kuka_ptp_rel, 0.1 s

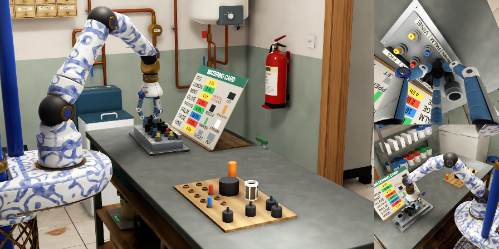R joints -27 33 10 91 -7 57 -68, 473 280 106, -1 0 -100, -28 96 0, 23, tips 0 -18 146, 19 10 146, -16 9 146. Torso joints 540. Base. Camera -233 -1672 620, 39 89 -25, 91 -41 -2

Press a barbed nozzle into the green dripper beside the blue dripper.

PTP_REL {A1 -0.38, A2 0.42, A3 0.02, A4 -0.54, A5 -0.11, A6 0.13, A7 0.41}
GRIP(7.6)
